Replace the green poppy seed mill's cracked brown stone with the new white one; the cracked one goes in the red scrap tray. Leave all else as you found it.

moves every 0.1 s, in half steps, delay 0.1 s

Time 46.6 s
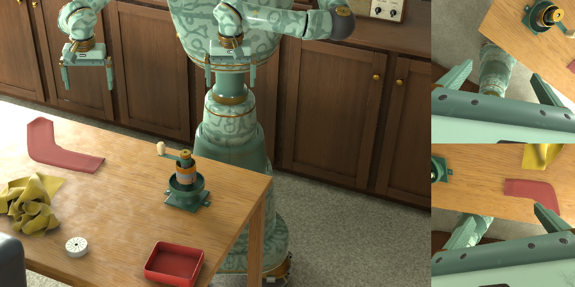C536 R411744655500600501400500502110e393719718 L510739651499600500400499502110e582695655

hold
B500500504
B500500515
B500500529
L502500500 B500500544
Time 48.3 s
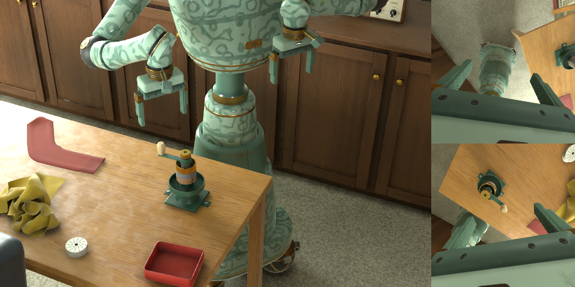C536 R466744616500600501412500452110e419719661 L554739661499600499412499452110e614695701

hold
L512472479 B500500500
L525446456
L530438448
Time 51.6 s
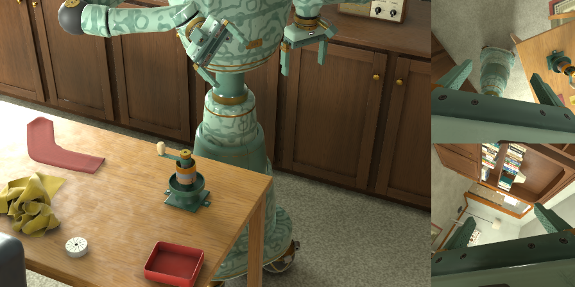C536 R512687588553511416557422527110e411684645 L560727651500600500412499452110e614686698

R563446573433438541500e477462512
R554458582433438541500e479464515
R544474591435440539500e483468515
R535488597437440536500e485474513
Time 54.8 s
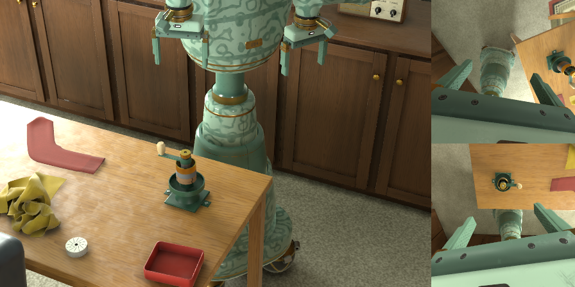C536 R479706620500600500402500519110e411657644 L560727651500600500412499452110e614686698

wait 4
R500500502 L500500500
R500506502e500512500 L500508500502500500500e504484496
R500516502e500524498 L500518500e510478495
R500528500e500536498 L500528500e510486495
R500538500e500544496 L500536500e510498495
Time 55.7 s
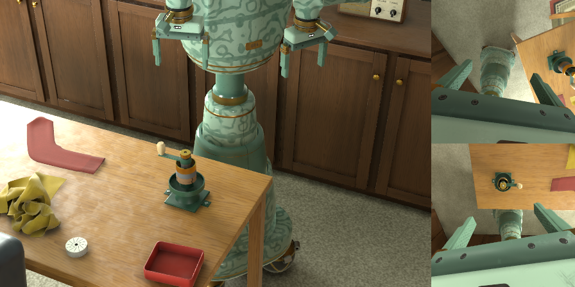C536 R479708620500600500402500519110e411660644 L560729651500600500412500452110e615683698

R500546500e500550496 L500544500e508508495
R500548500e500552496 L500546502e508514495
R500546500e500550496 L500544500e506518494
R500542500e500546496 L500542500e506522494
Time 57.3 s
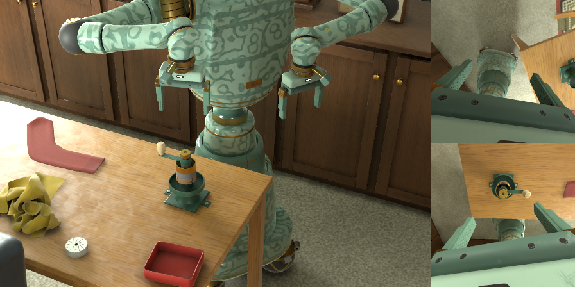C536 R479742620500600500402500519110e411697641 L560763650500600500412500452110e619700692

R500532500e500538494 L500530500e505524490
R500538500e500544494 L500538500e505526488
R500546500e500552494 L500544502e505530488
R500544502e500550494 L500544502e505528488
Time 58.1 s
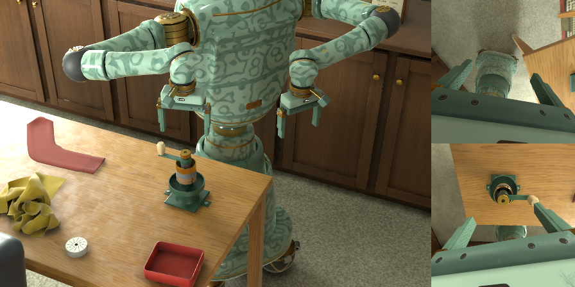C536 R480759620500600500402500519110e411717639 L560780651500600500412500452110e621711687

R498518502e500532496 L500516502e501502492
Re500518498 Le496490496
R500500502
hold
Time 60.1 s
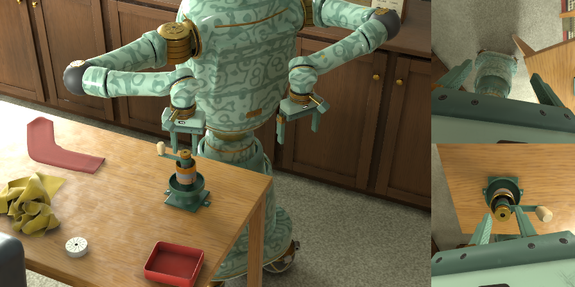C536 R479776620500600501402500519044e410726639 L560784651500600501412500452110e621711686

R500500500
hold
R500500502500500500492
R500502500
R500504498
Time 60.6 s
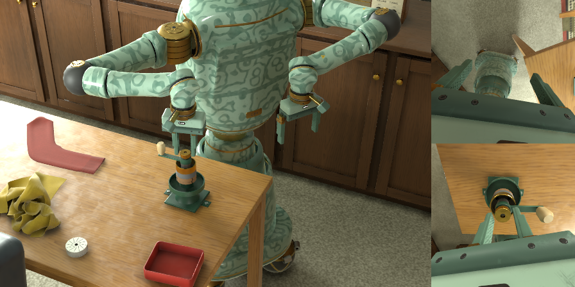C536 R479776620500600500402500519036e410727639 L560784651500600501412500452110e621711686

R500504498500500500481
hold
hold
hold
R500502500500484500500
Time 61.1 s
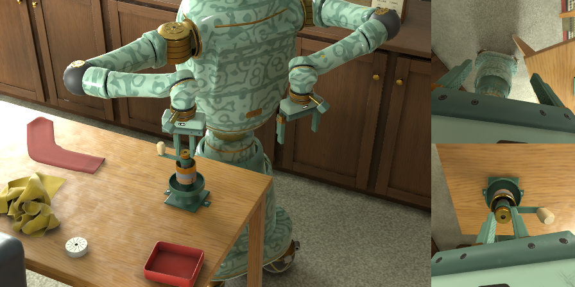C536 R479777619500600500402500519029e410727639 L560784651500600501412500452110e621711686

R500502500500444500500
R500500500500408500500
R500500500498394500500
R500500500498392500500
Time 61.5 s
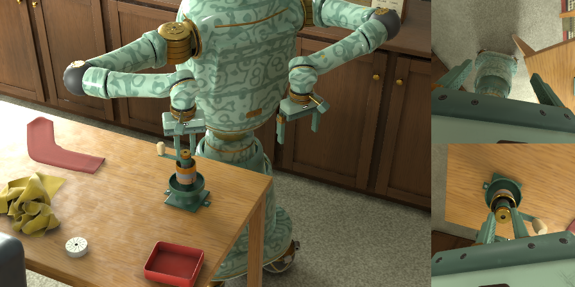C536 R479777619500600500403500475029e410727639 L560784651500600501412500452110e621711686

R500500500500392500500
R500502500500392502500
R500500500498392502500
R500500500500394500500
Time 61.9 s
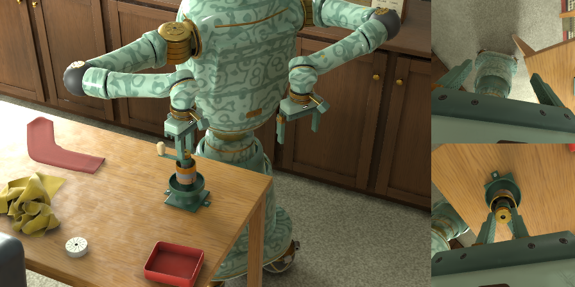C536 R479777619500600500449500414029e410727639 L560784651500600500412500452110e621711686

R500500500498394500500
R500500500498394500500
R500500500498394502500
R500500500498392502500
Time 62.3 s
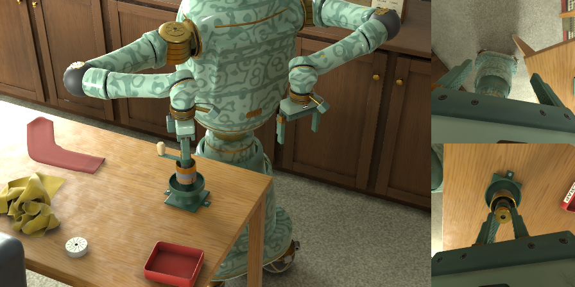C536 R479777619500600501524500403029e410728639 L560784651500600501412500452110e621711686

R500500502498392500500
R500500502500394500500
R500500502500394500500
R500500502498394500500
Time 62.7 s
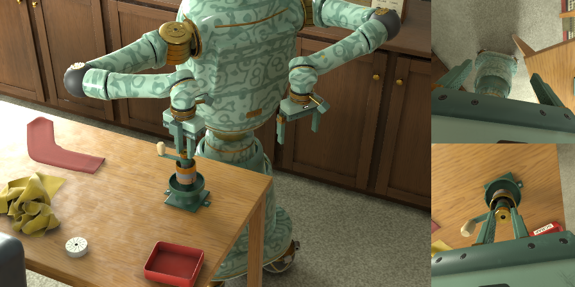C536 R479777619500600500585500448029e410728639 L560784651500600501412500452110e621711686

R500500502498392500500
R500500502500392500500
R500500502500394502500e498494498
R500500502500394502500
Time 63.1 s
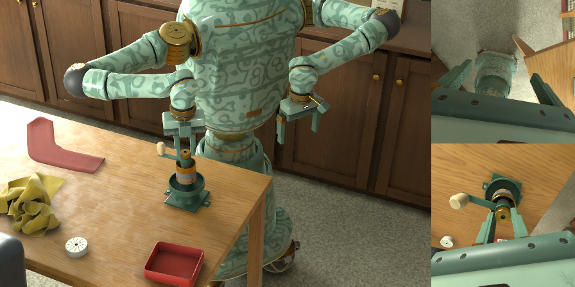C536 R479777619500600500597500523029e410728639 L560784651500600501412500452110e621711686

R500500502500394502500
R500500502500394502500
R500500502500392500500
R500500502500392500500
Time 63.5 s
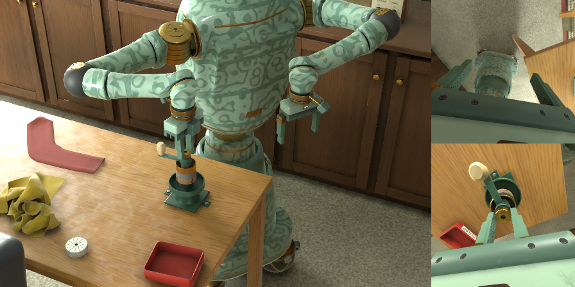C536 R479777619500600500554500584029e410728639 L560784651500600501412500452110e621711686

R500500502498394500500
R500500502498410500500
R500500502498448502500
hold
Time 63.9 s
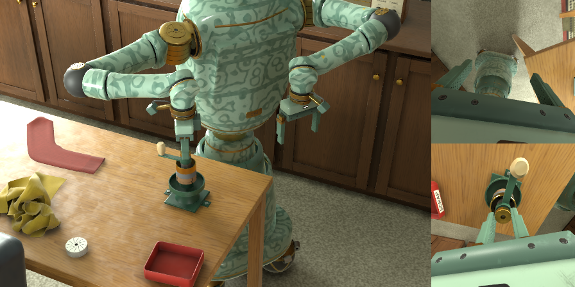C536 R479777619500600500488500599029e410728639 L560784651500600501412500452110e621711686

R500500500500498500500
hold
hold
R500500502500514500512
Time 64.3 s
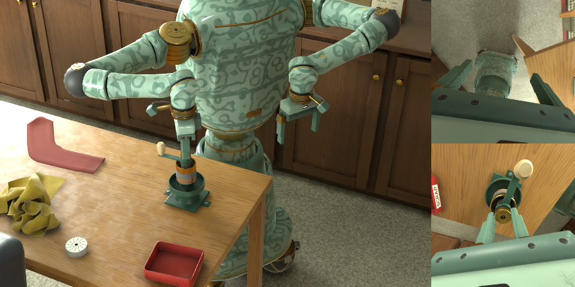C536 R479777619500600500485500599029e410728639 L560784651500600501412500452110e621711686

R500500502500534500500
R500500500500566500500
R500500500500594498500
R500500500500606498500
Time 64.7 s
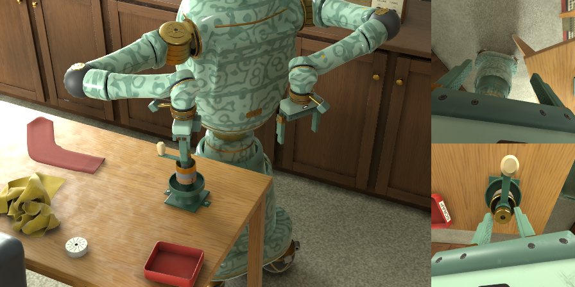C536 R479777619500600500519500598041e410728639 L560784651500600501412500452110e621711686

R500500502500610500500
R500500500500610500500
R500498500500610500500
R498498500500610500500
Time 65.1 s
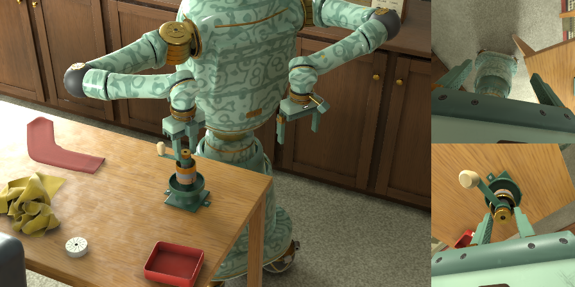C536 R479777619500600500584500555041e410728639 L560784651500600501412500452110e621711686

R500500502500610500500
R500500502500610500500
R500500502500610500500
R500500500500610500500
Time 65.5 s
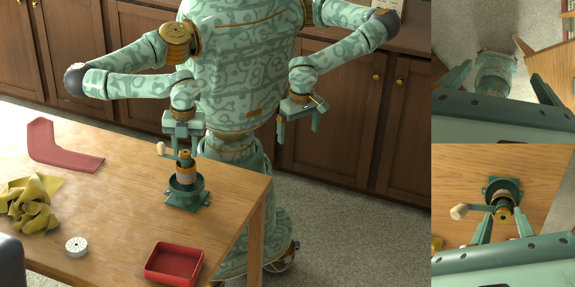C536 R479777619500600500598500478041e410728639 L560784651500600501412500452110e621711686

R500500500500610500500
R500500500500610500500
R500500502500610498500
R500500502500610498500
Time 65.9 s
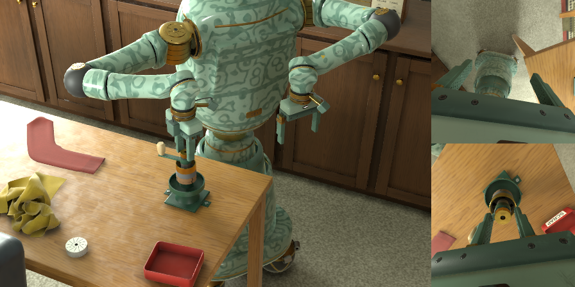C536 R479777619500600500552500414041e410728639 L560784651500600501412500452110e621711686

R500498502500612500500
R500498500500612500500
R500500500500610500500e498492498
R500500500500610498500
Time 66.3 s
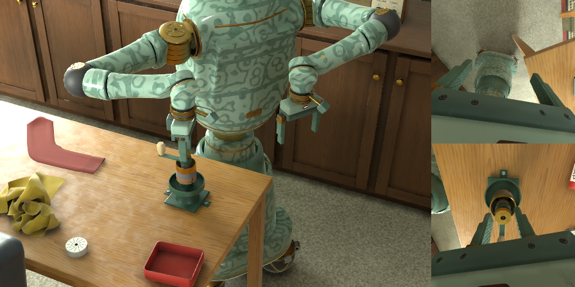C536 R479777619500600500474500404041e410728639 L560784651500600501412500452110e621711686

R500498500500610498500
R500500502502610500500
R500500502500610500500
R500500502500610500500
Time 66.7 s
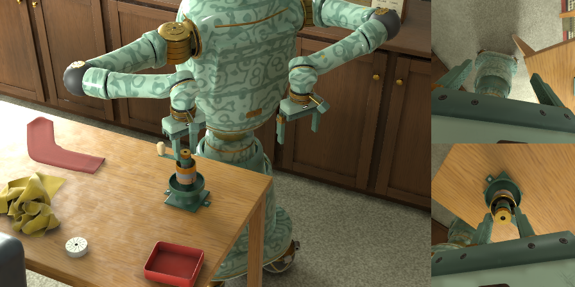C536 R479778619500600500412500452041e410727639 L560784651500600501412500452110e621711686

R500500500500610498500
R500500500500610498500
R500500500500604500500
R500498502500566500500
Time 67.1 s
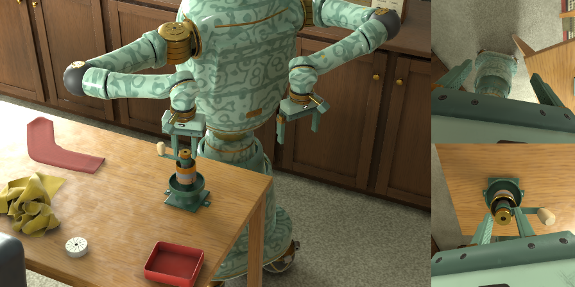C536 R479778619500600500404500529041e410727639 L560784651500600501412500452110e621711686

hold
hold
R500500500500500500476
hold
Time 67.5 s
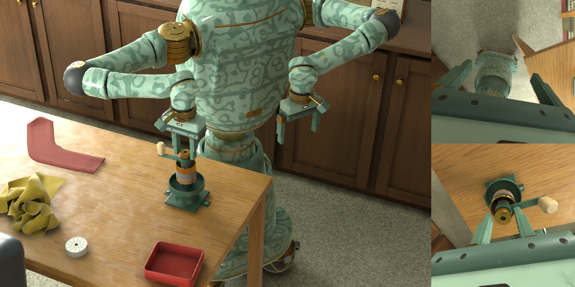C536 R479778619500600500412500547041e410727639 L560784651500600501412500452110e621711686

hold
hold
R500498502500492500500
R500498502500454500500
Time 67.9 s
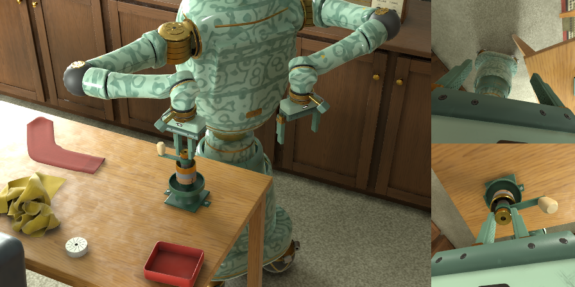C536 R479778619500600500412500547029e410727639 L560784651500600501412500452110e621711686

R500498502500412500500
R500498502500392500500
R500498502500388500500
R500498502500388500500
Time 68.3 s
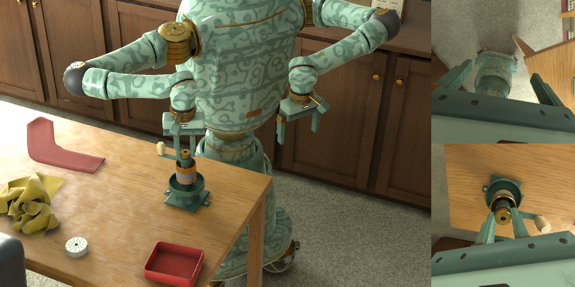C536 R479778619500600500401500487029e410727639 L560784651500600501412500452110e621711686

R500498502500386502500
R500498502498386502500
R498498502498388500500
R498498502500388502500
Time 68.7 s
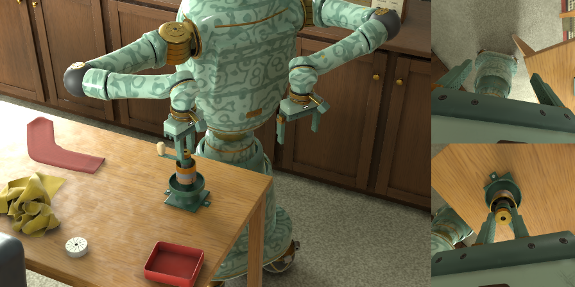C536 R479778619500600500442500418029e410728639 L560784651500600501412500452110e621711686

R498498500500386502500
R498498500498386502500e500496498
R498498500498388500500
R498498500498388500500
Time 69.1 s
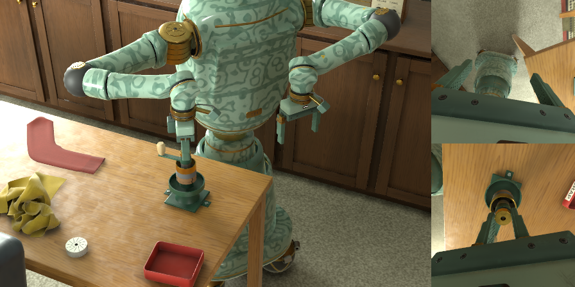C536 R479778619500600500521500402029e410728639 L560784651500600501412500452110e621711686

R498498500498386502500
R498498500498386502500
R498498500498386500500
R498498500498388500500
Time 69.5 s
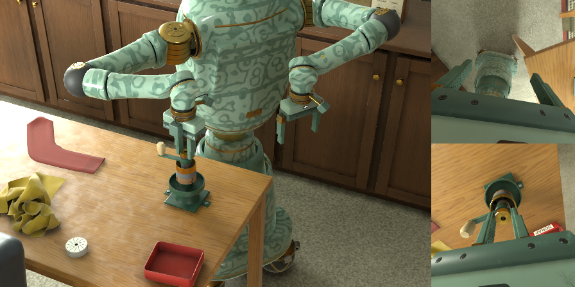C536 R479778619500600501586500449029e410728639 L560784651500600501412500452110e621711686

R498498500498388500500
R500498500498386500500
R500498500498386500500
R500498500498388500500
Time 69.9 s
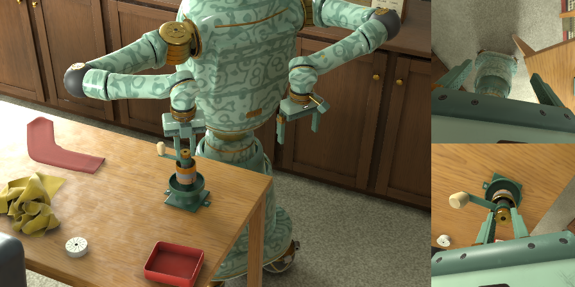C536 R479777619500600501596500528029e410728639 L560784651500600501412500452110e621711686

R500498500498388500500
R500498500498386500500
R500498500498386500500e500494500
R500498500498386502500
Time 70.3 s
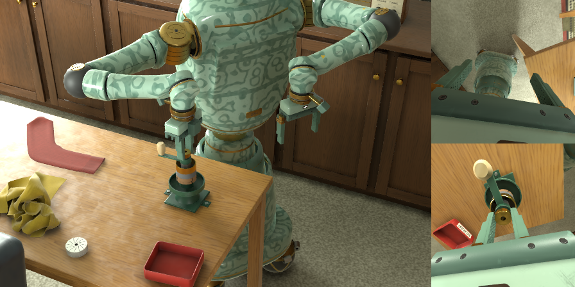C536 R479777619500600500545500589029e410729639 L560784651500600501412500452110e621711686

R500498500498394502500
R500498500500432500500
hold
R500498500498496500500
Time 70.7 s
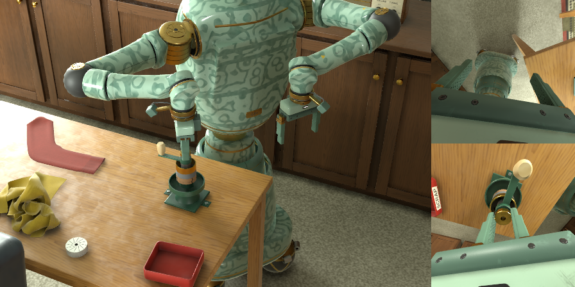C536 R479777619500600501486499599029e410728639 L560784651500600501412500452110e621711686

hold
hold
R500498500500514500512
R500498500500532500500
R500498500498564500500
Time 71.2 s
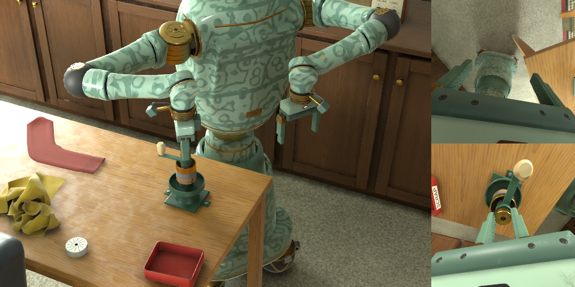C536 R479777619500600501489499599029e410728639 L560784651500600501412500452110e621711686

R500498500498594500500
R500498500500608500500
R500500502500610500500
R500500502500610500500
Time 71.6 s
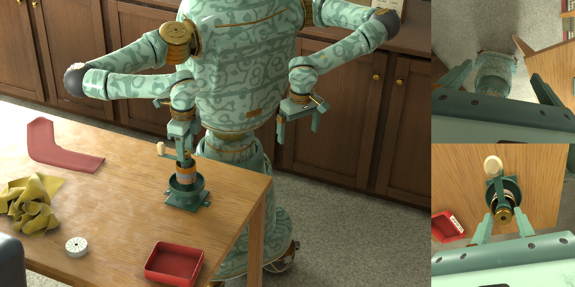C536 R479777619500600500547500588041e410728639 L560784651500600501412500452110e621711686

R500500502500610498500
R500498500500610498500
R500498500500610500500
R500500502500610500500
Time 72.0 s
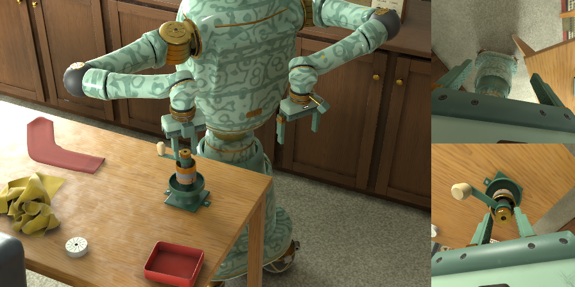C536 R479777619500600500596500527041e410728639 L560784651500600501412500452110e621711686

R500500502500610500500
R500500502500610500500
R500498500500610500500
R500498500500610500500
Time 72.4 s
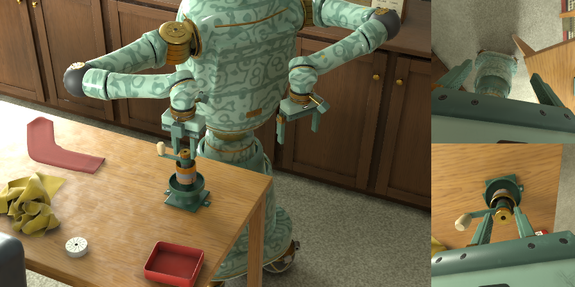C536 R479777619500600500587500450041e410728639 L560784651500600501412500452110e621711686

R500498500500612498500
R500500502500612498500
R500500502500610500500
R500498500500610500500
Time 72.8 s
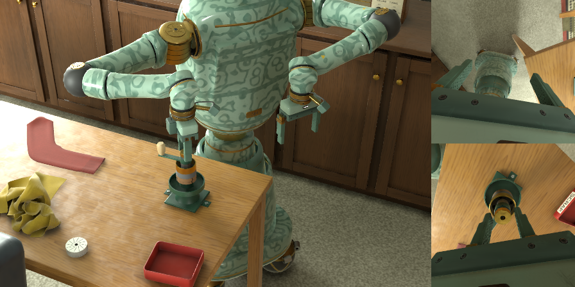C536 R479777619500600500523500403041e410728639 L560784651500600501412500452110e621711686

R500498500500610498500
R500500502500610498500
R500500502502610500500e498492498
R500500500502610500500
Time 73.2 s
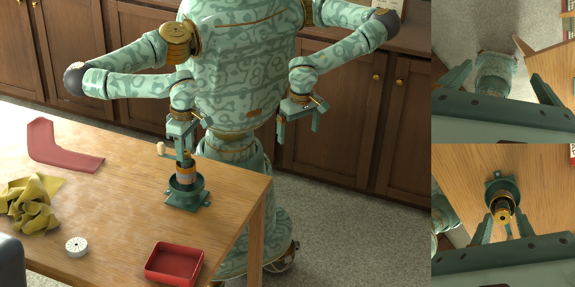C536 R479777619500600500446500416041e410728639 L560784651500600501412500452110e621711686

R500498500500610500500
R500500502500610500500
R500498502500610498500
R500498502500610498500
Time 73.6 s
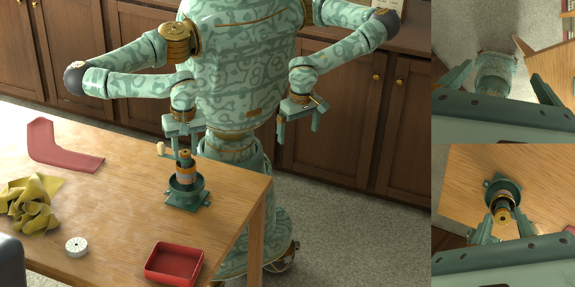C536 R479777619500600500402500480041e410727639 L560784651500600501412500452110e621711686

R500498502500602500500
R500500500500566500500
hold
R500498500500504500500
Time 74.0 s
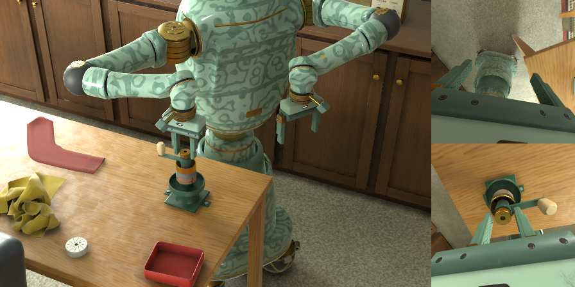C536 R479777619500600500411500546041e410727639 L560784651500600501412500452110e621711686

R500498502500500500476
hold
hold
hold
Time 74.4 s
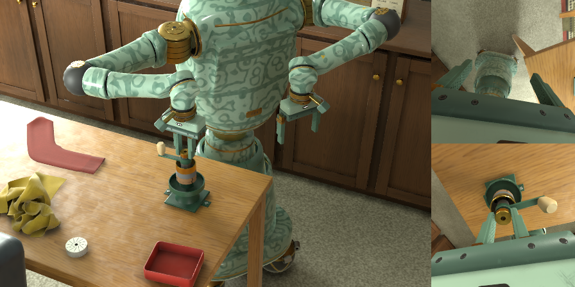C536 R479777619500600500412500548029e410727639 L560784651500600501412500452110e621711686

R500500502500492500500
R500500502500454500500
R500500502500412500500
R500500502500392500500
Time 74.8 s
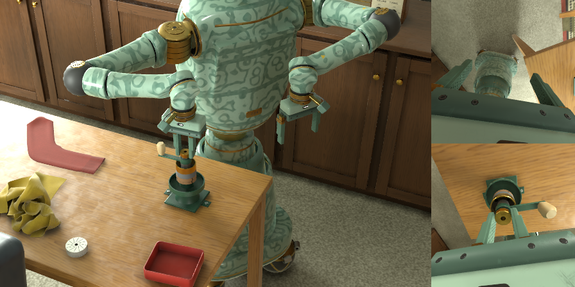C536 R479777619500600500404500527029e410727639 L560784651500600501412500452110e621711686

R500500502500388500500
R500500502498388500500
R500500502498386500500
R498500502500386502500
